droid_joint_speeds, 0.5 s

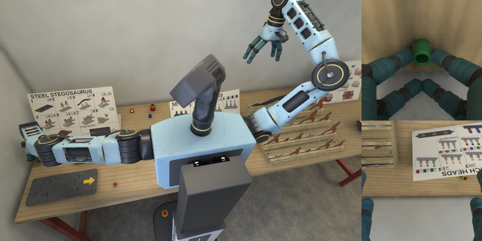R joints 7 139 24 86 144 -115 -72, 328 -341 532, 0 0 -100, 0 100 0, 112, tips 19 -66 131, 19 66 131, -19 66 131, -19 -66 131. L joints 55 80 -80 48 -94 59 152, 352 753 28, 0 30 -96, -100 0 0, 15, tips 19 16 131, 19 -16 131, -19 -6 128, -19 7 128. Torso joints 777. Base. Camera -317 171 922, 65 -18 -74, -21 -98 5

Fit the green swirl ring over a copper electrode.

[0.00, 0.00, 0.00, 0.00, 0.00, 0.00, 0.00, 0.00, 0.000, 0.000, 0.000, 0.000, 0.000, 0.000, 0.000, 0.000, 0.000, 0.000, 0.000, 0.000, 0.16, 0.22, 0.11, 0.32, -0.15, 0.26, 0.09, 1.00, 0.000, 0.000, 0.000, 0.000, 0.000, 0.000, 0.000, 0.000, 0.000, 0.000, 0.000, 0.000, 0.000, 0.000, 0.000, 0.000]
